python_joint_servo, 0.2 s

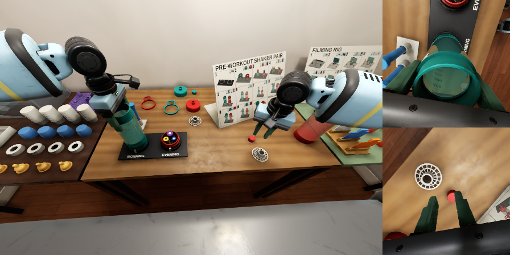R joints 114 59 -95 112 88 -85 82, 462 -298 111, 0 0 -100, 50 87 0, 29. L joints 128 44 -101 101 100 -86 141, 505 222 184, 0 0 -100, -100 9 0, 83. Torso joints 433. Base. Camera 176 -4 518, 63 -4 -77, -6 -100 0
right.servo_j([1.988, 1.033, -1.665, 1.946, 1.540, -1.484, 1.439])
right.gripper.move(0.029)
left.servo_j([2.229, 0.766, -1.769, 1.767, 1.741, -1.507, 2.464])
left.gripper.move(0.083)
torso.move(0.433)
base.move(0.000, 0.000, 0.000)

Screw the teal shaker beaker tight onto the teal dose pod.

left.servo_j([2.222, 0.767, -1.770, 1.769, 1.735, -1.501, 2.465])
left.gripper.move(0.073)
